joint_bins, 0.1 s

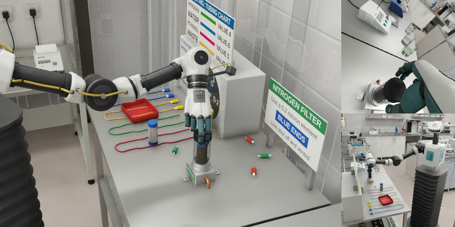R joints 57 24 42 -23 -114 106, 481 -554 163, 0 0 -100, -72 -70 0, 66, tips 15 6 124, 24 88 125, 6 87 125, -10 41 66, -21 39 59. Torso joints 447. Base. Camera -372 -1217 865, 63 59 -51, 68 -73 0

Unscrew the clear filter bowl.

128 128 128 128 128 128 136 128 136 128 128 120 128 128 120 128 128 128 128 128 128 128 128 128 128 128
